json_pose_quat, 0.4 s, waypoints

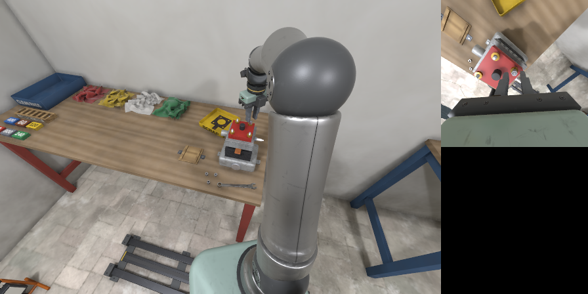R 535 -81 238, 0 -1 -100, 34 -94 1, 24. Head -10 48. Camera 10 137 680, 65 -11 -75, -17 -99 0
{"arm": {"position": [0.535, -0.081, 0.238], "rotation": [0.003, 0.985, 0.175, 0.002], "gripper": 0.024}, "head": [-0.171, 0.844]}

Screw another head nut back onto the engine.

{"arm": {"position": [0.519, -0.058, 0.282], "rotation": [0.001, 0.910, 0.415, -0.001], "gripper": 0.027}, "head": [-0.173, 0.844]}
